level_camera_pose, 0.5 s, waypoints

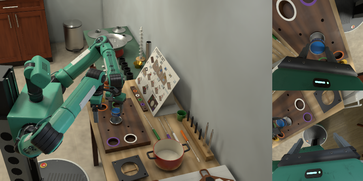R -172 1009 1220, 0 100 0, -4 0 -100, 110. L -99 1189 1466, -1 100 1, -91 -1 40, 57. Base. Camera 1309, 1 58 81, 100 -2 0
R457752555500600500496500400110 L475797616499600501409499540057 B500500500

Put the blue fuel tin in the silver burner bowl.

L475803614500600501412500548052
